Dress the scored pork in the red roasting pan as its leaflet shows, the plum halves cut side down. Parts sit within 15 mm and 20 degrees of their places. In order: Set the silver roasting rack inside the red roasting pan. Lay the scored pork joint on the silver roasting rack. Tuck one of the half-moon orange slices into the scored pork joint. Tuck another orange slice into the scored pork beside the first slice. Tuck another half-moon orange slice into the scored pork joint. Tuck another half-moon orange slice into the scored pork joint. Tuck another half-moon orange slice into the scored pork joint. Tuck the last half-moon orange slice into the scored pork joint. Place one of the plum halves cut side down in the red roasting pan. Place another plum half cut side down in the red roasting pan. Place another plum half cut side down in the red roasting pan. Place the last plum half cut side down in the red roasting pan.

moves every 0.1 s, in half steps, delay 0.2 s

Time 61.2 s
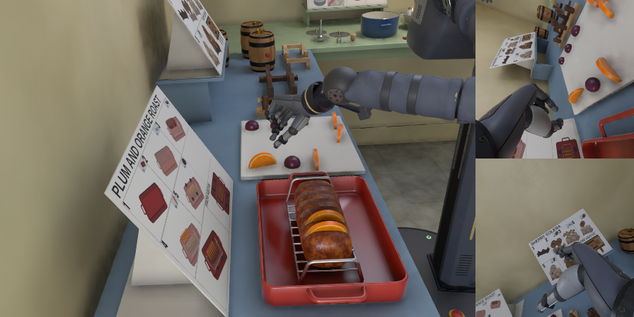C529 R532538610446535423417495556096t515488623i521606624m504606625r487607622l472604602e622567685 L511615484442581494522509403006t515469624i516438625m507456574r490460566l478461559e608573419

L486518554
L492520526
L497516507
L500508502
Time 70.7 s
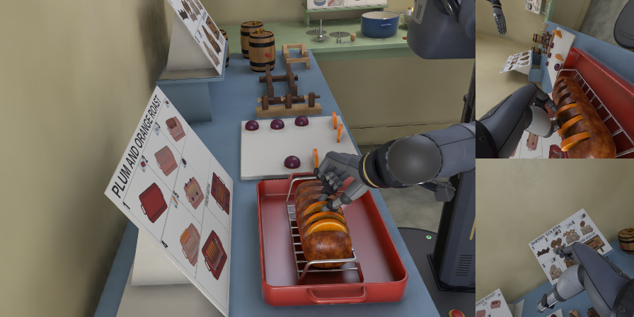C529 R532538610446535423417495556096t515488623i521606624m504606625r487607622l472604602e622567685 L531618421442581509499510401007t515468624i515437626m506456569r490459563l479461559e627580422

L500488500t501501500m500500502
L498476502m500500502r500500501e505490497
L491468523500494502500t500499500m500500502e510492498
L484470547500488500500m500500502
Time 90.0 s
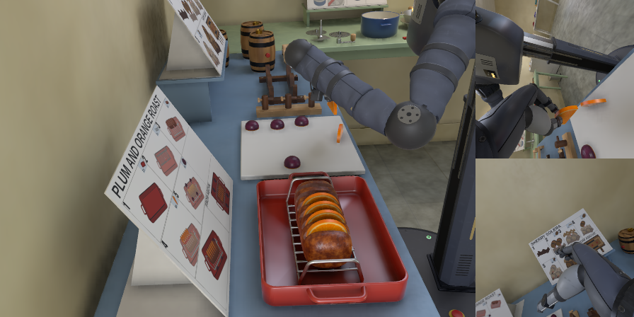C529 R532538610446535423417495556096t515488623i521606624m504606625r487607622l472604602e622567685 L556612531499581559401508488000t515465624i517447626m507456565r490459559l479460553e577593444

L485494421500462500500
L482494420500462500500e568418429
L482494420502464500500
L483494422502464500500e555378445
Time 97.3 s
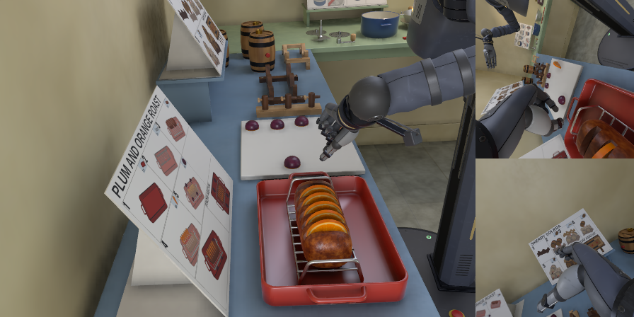C529 R532538610446535423417495556096t515488623i521606624m504606625r487607622l472604602e622566685 L538611459455586523458503409006t516468625i515438626m506457574r490459565l478461559e618543413

L514498554488536494500
L514498554488536494500
L517498556490536492500
L517496556490534492500
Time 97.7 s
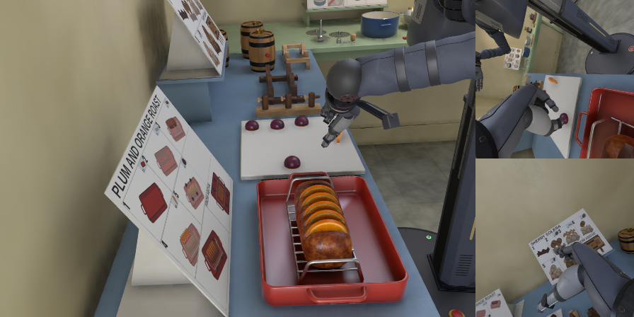C529 R532538610446535423417495556096t515488623i521606624m504606625r487607622l472604602e622566685 L542610471466590527436498423005t516468625i515438626m506457574r490459565l478461559e608544413

L517496556490534494500
L515498556490536494500
L515498556490536494500
L515498556490536494500
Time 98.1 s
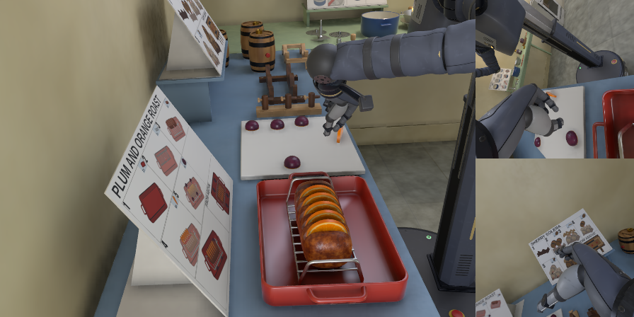C529 R532538610446535423417495556096t515488623i521606624m504606625r487607622l472604602e622566685 L546610481476593527420497440005t516468625i515438626m506457574r490459565l478461559e599545415

L517498556490536494500
L517498556490534494500
L517498556490534494500
L515498558490536494500e423502548
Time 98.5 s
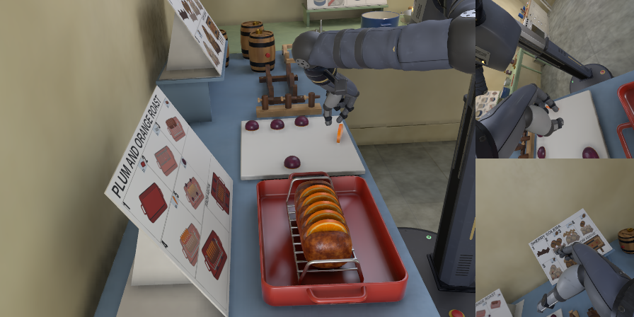C529 R532538610446535423417495556096t515488623i521606624m504606625r487607622l472604602e622566685 L549610493487596525407497464005t516468625i515438626m506457574r490459565l478461559e584547421

L515500558490536494500e422502556
L517500556488536494500e426504562
Re498504498 L517502558488534494500e427504568
L517504558490534494500e429504577
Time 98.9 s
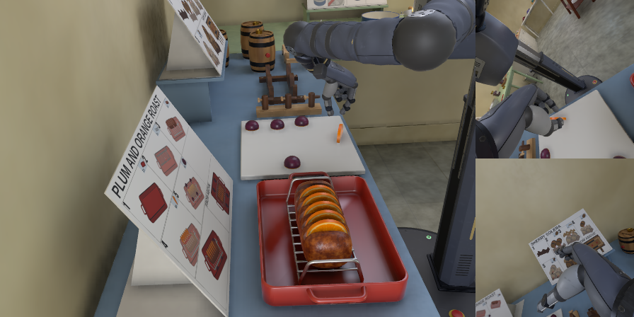C529 R532538610446535423417495556096t515488623i521606624m504606625r487607622l472604602e623566685 L554609507499598519400500493005t516468625i515438626m506457574r490459565l478461559e563548434

L517506558490536494500
L518514564493532495500
L522526569493524495500
L519534557495516497500
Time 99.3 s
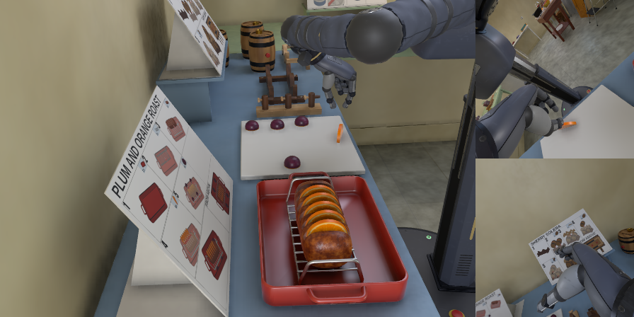C529 R532538610446535423417495556096t515488623i521606624m504606625r487607622l472604602e622567685 L557610517506599511401504517005t516468625i515438626m506457574r490459565l478461559e552549447

L511534532
L505528511500502500500
hold
L500506498e498496502
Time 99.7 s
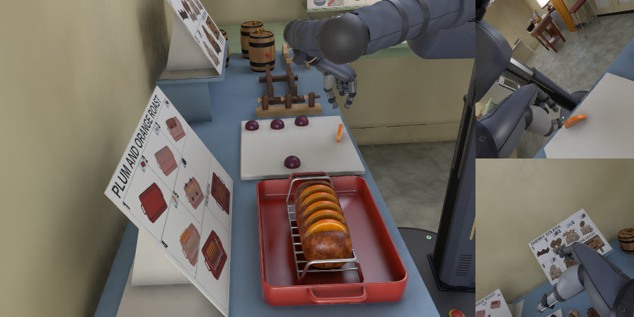C529 R532538611446535423417495556096t515488623i521606624m504606625r487607622l472604602e622567685 L561617529510599506405507529005t516468625i515438626m506457574r490459565l478461559e544554462

L500502500
hold
hold
hold
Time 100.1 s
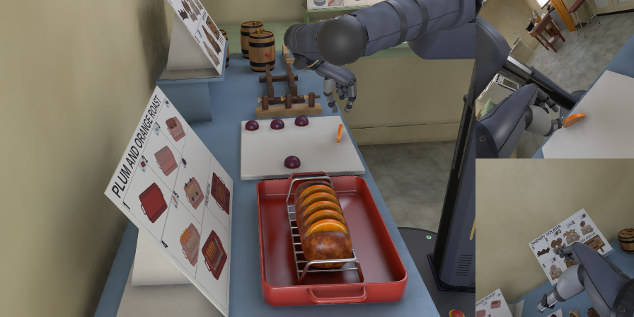C529 R532538610446535423417495556096t515488623i521606624m504606625r487607622l472604602e622567685 L561619529509599506405507529005t516468625i515438626m506457574r490459565l478461559e544555462

hold
Le503514497
Le508530492
Le509536496
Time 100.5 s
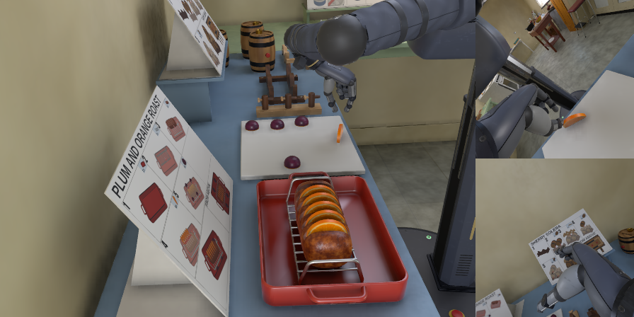C529 R532538610446535423417495556096t515488623i521606624m504606625r487607622l472604602e622567685 L561619529509599506405507529005t516468625i515438626m506457574r490459565l478461559e544556462

hold
hold
hold
hold
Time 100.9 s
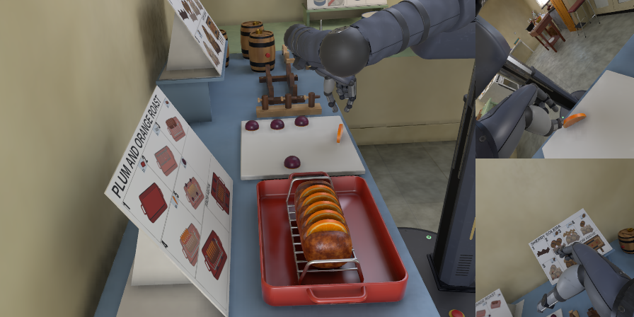C529 R532538610446535423417495556096t515488623i521606624m504606625r487607622l472604602e622567685 L561619529510599506405507529005t516468625i515438626m506457574r490459565l478461559e545560461

L500508500t500504500i500496500
L502520500
L502536502
L502546502
L500542502
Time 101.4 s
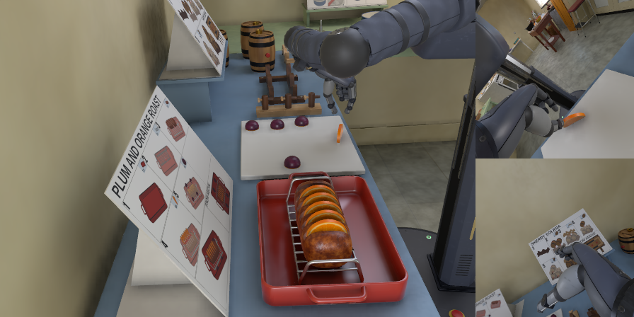C529 R532538610446535423417495556096t515488623i521606624m504606625r487607622l472604602e622567685 L561622529509599506405507529010t515471625i516435626m506456574r490459565l478461559e546562462

L500534500
L500526500
L502518500
L500510500
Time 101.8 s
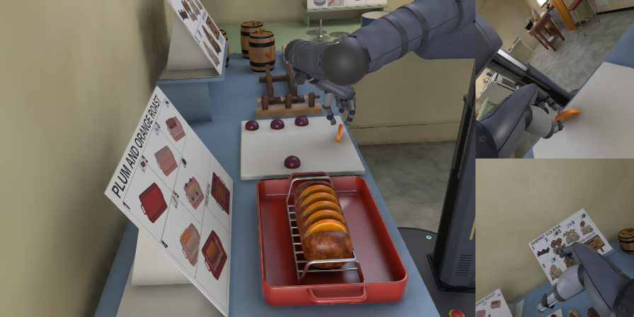C529 R532538610446535423417495556096t515488623i521606624m504606625r487607622l472604602e622567685 L561630529510599506405507529011t515472625i516435626m506456574r490459565l478461559e546566463

L500504500
hold
hold
hold
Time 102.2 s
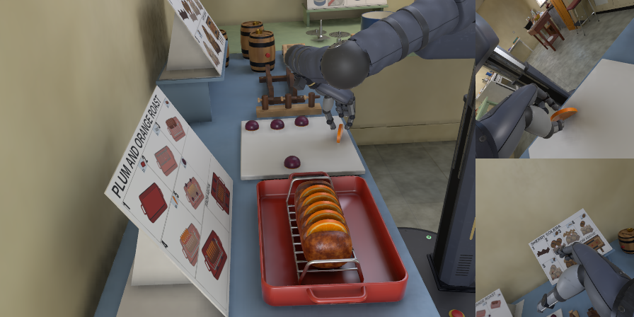C529 R532538610446535423417495556096t515488623i521606624m504606625r487607622l472604602e622567685 L561632529509599506405507529011t515472625i516435626m506456574r490459565l478461559e547567463

Lt500492500i500506500
hold
Li500506500
Lt500493499i501507499
Lt500494500i501506500
Lt500494500i501506500
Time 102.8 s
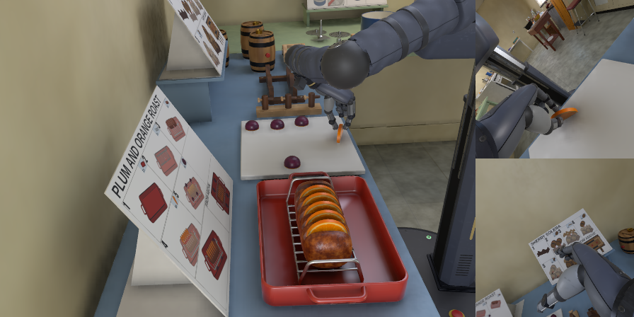C529 R532538610446535423417495556096t515488623i521606624m504606625r487607622l472604602e622567685 L561632529509599506405507529002t515465625i516440626m506456574r490459565l478461559e547567463

Lt500497498i500504498
Lt500493496i501508496m501500497r500500498l501499498
L500494500r500500497
L500482500t501490497i502509497m500500497l501499497
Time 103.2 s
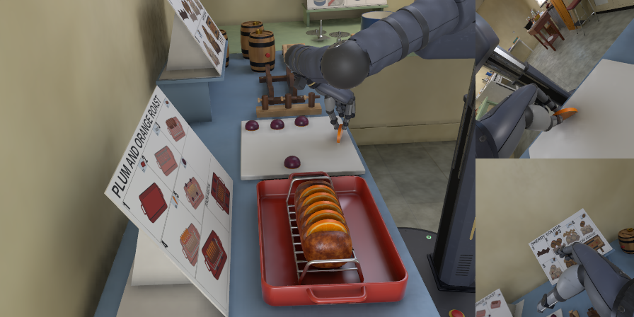C529 R532538610446535423417495556096t515488623i521606624m504606625r487607622l472604602e622567685 L561632529509599506405507529000t515462626i516443627m506456574r490459565l478461559e546567463

L498468492500498500500i501508498m500500497r500500497
L494456481500496500500m500500497r500500497l500500498
L488454464500488500500i501509498m500500497l500500498
L482464447500476500500m500500497r500500497l500500498e528466432
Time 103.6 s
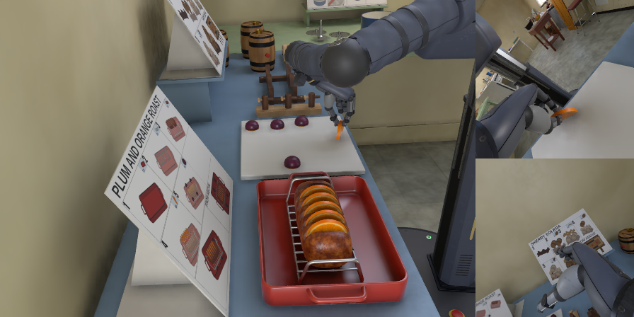C529 R532538610446535423417495556096t515488623i521606624m504606625r487607622l472604602e622567685 L561627528509599507404507528000t515462624i516444626m506456570r490459562l479460556e547564460

L480476437500468500500
L483484440500464500500m500500497r500499498l500499498
L482486447500464500500
L482486449500464500500
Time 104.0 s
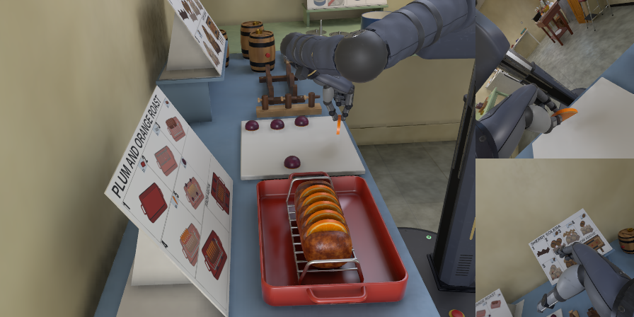C529 R532538610446535423417495556096t515488623i521606624m504606625r487607622l472604602e622567685 L557620517508599508401507510000t515462624i516444626m506456567r490459559l479460554e555559446

L482488449500464500500m500499499r499499499l500499499
L482488447500464500500
L482488447500462500500
L482490447500462500500
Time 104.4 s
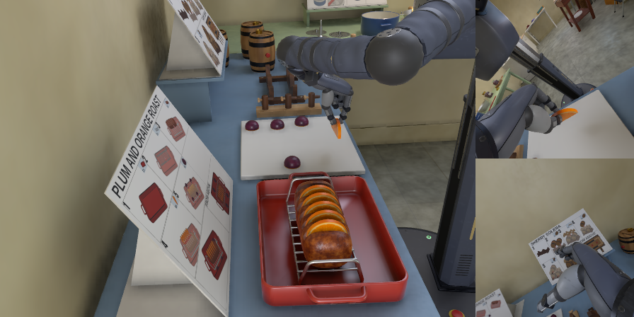C529 R532538610446535423417495556096t515488623i521606624m504606625r487607622l472604602e622567685 L554618507505599510401507486000t515462624i516444626m506456565r490458558l478459553e563556436

L484490446500464498500
L484490446498464500500
L482490449498464500500
L482490449500464500500
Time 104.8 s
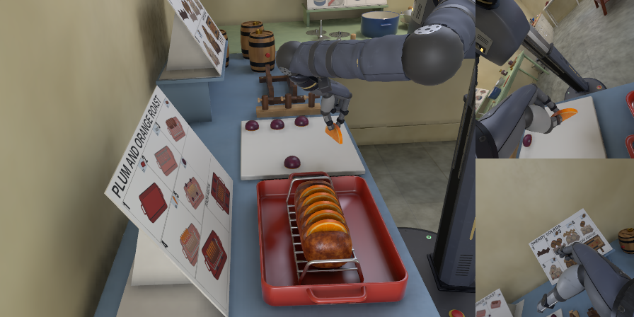C529 R532538610446535423417495556096t515488623i521606624m504606625r487607622l472604602e622567685 L549615494503599511410507456000t515462624i516444626m506455564r489458558l478459552e577552425

L482488447500464500500
L482488449500464500500
L482490449500464500500
L484490448500464500500
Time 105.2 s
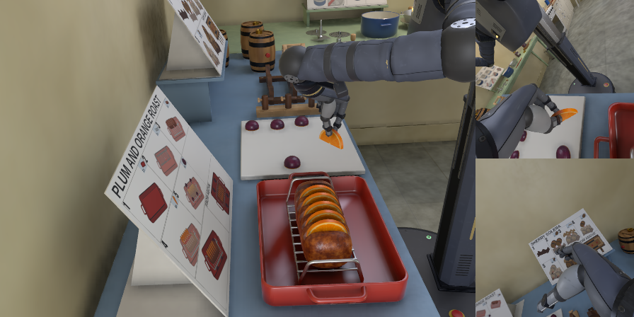C529 R532538610446535423417495556096t515488623i521606624m504606625r487607622l472604602e622567685 L545613483499599511425507434000t515462624i516444626m506455564r489458558l478459552e587549419

L482490447500464500500
L482488447500464500500
L482490447500464500500
L482490449500464500500
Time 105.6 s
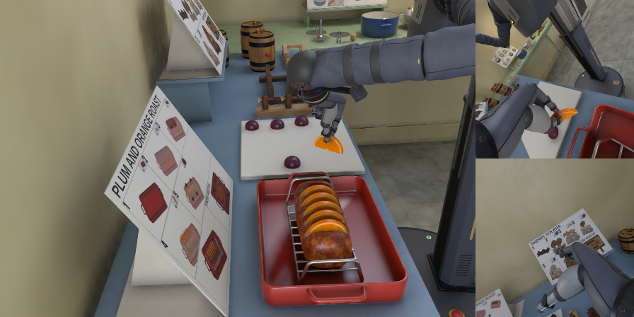C529 R532538610446535423417495556096t515488623i521606624m504606625r487607622l472604602e622567685 L541611472497599511446507416000t515462624i516444626m506455564r489458558l478459552e596547416

L482490449498462500500
L482490449498462500500
L482492449500464502500
L482492447500464502500
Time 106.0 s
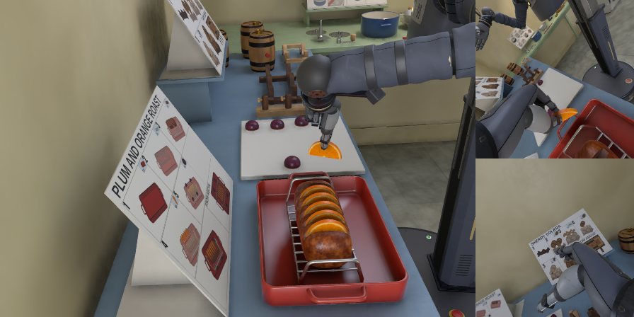C529 R532538610446535423417495556096t515488623i521606624m504606625r487607622l472604602e622567685 L537608460494599509471507404000t515462624i516444626m506455564r489458558l478459552e604544414

L481494443500466500500
L477498435500470500500
L482506445500480500500
L488516466498490500500t502491498i501510497
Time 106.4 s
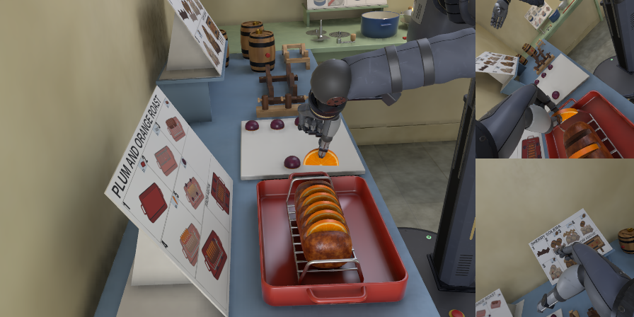C529 R532538610446535423417495556096t515488623i521606624m504606625r487607622l472604602e622567685 L533607448491599508497507400000t515462624i516444626m506455564r489458558l478459552e608542413

L495518487
L497510497
L500504500
hold
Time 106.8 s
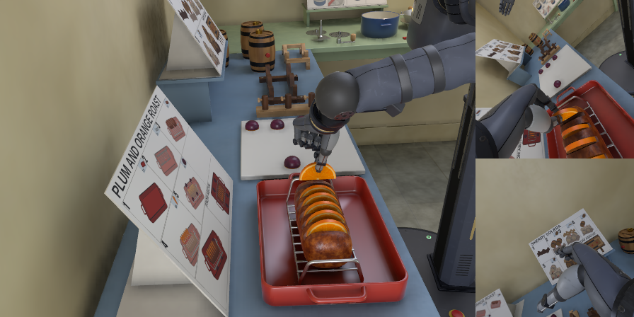C529 R532538610446535423417495556096t515488623i521606624m504606625r487607622l472604602e622567685 L531610441491599506504507400000t515462625i516444626m506455564r489458558l478459552e608543414

hold
hold
L500502500502500500500
L498506502
L497510503502502500500
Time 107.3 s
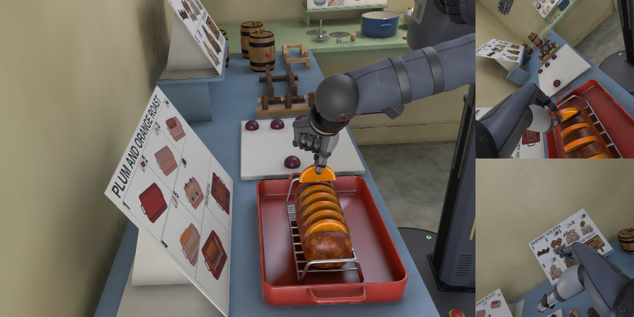C529 R532538610446535423417495556096t515488623i521606624m504606625r487607622l472604602e622567685 L531610441491599507504507400000t516462625i516444626m506455564r489458558l478459552e607543414

L496510501502502502500
L498510498
L500512500502500500500
L500512500
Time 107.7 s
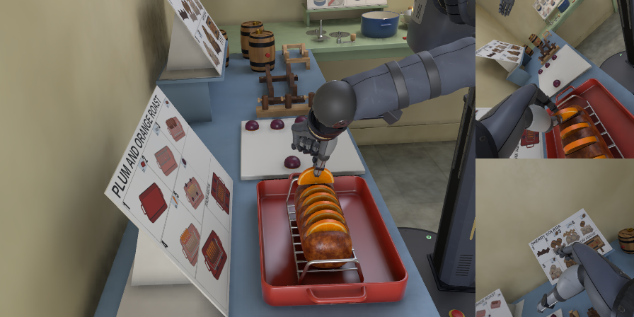C529 R532538610446535423417495556096t515488623i521606624m504606625r487607622l472604602e622567685 L530613442490599508503509400000t516462625i516444626m506455564r489458558l478459552e606543414

L500510500
L500510500
L500512500
L500512500
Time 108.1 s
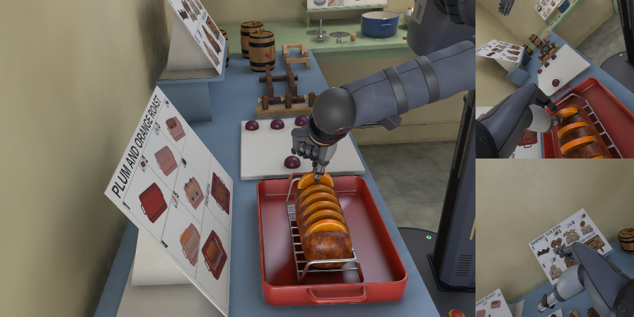C529 R532538610446535423417495556096t515488623i521606624m504606625r487607622l472604602e622567685 L530615442491599509503509400000t516462625i516444626m506455564r489458558l478459552e605544414

L500512500
L500512500
L500510502
hold
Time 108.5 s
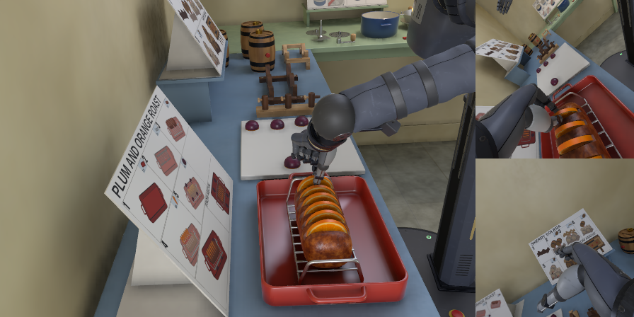C529 R532538610446535423417495556096t515488623i521606624m504606625r487607622l472604602e622567685 L530618442491599509503509400000t516462625i516444626m506455564r489458558l478459552e604544414

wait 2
Lt501494498i501507497
Lt500498499i500502499
Lt500501500i500499500
Lt500502500i500498500
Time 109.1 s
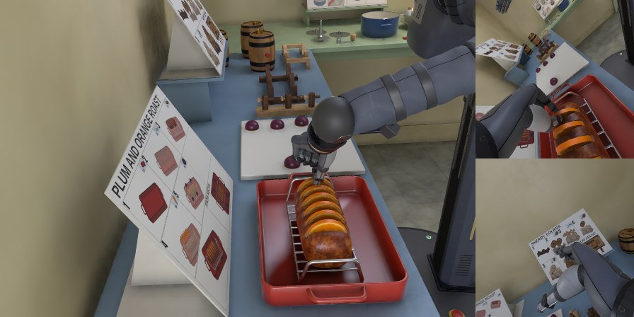C529 R532538610446535423417495556096t515488623i521606624m504606625r487607622l472604602e622567685 L530618442491599509503509400000t516462625i516444626m506455564r489458558l478459552e604544414

Lt500504500i499497500
Lt500505500i499496500
Lt500507500i499494500m500501505r500500503l501502503
Lt500506499i500496499m500500504r500500504l500501503
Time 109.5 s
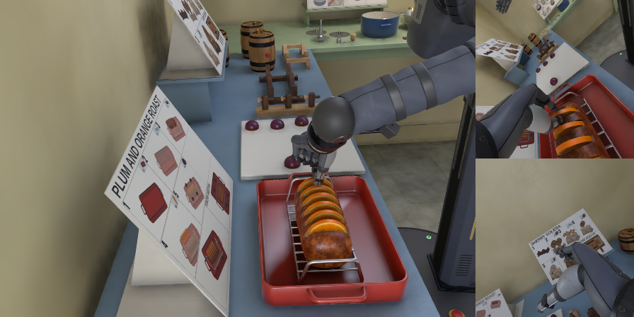C529 R532538610446535423417495556096t515488623i521606624m504606625r487607622l472604602e622567685 L530618442491599509503509400001t515465625i516442626m506455564r489458558l478459552e604544414

Li500498499m500501507r500501503l501503504
Lm500501505r500500502l501502503
Lt500499500r500500502l501501503
Li500501500m500500502r500500502
